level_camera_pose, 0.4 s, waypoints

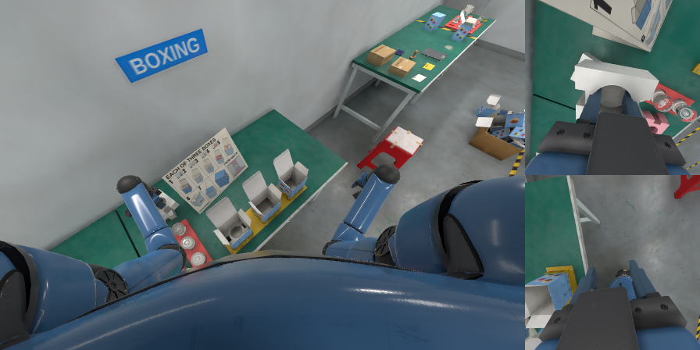R 456 733 346, 15 97 20, 73 3 -69, 60. L -488 797 300, -2 100 5, 83 4 -56, 39. Base. Camera 990, 0 87 50, 100 0 0
R614683336515597520573503431060 L378699325498600505583504444039 B500500500

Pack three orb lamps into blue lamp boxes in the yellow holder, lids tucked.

L399681324498599514597505475044
